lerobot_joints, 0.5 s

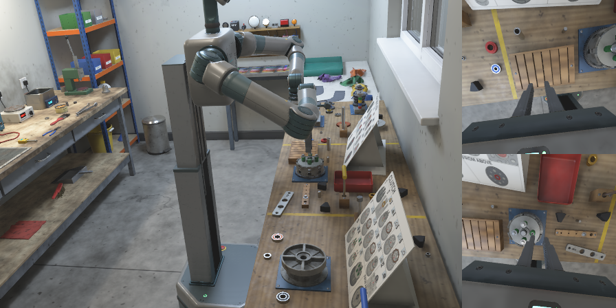R joints 64 25 -87 120 -115 94 98, 448 -51 157, 1 0 -100, -8 -100 0, 23. L joints 73 53 -110 136 58 -75 89, 378 243 129, 0 0 -100, 1 -100 0, 29. Torso joints 917. Base. Camera 544 -1889 953, -22 89 -40, 98 20 -10
{"right_j1.pos": 63.8, "right_j2.pos": 24.8, "right_j3.pos": -87.2, "right_j4.pos": 119.8, "right_j5.pos": -115.3, "right_j6.pos": 94.4, "right_j7.pos": 97.9, "right_grip.pos": 18, "left_j1.pos": 73.5, "left_j2.pos": 52.9, "left_j3.pos": -109.7, "left_j4.pos": 135.6, "left_j5.pos": 58.4, "left_j6.pos": -75.4, "left_j7.pos": 89.2, "left_grip.pos": 23, "t1.pos": 916.8, "forward.pos": 0.0, "left.pos": 0.0, "turn_left.pos": 0.0}

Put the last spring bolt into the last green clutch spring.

{"right_j1.pos": 64.9, "right_j2.pos": 41.2, "right_j3.pos": -96.0, "right_j4.pos": 123.3, "right_j5.pos": -118.8, "right_j6.pos": 82.4, "right_j7.pos": 52.7, "right_grip.pos": 18, "left_j1.pos": 73.3, "left_j2.pos": 52.9, "left_j3.pos": -109.7, "left_j4.pos": 135.5, "left_j5.pos": 58.3, "left_j6.pos": -75.3, "left_j7.pos": 89.1, "left_grip.pos": 23, "t1.pos": 917.9, "forward.pos": 0.0, "left.pos": 0.0, "turn_left.pos": 0.0}
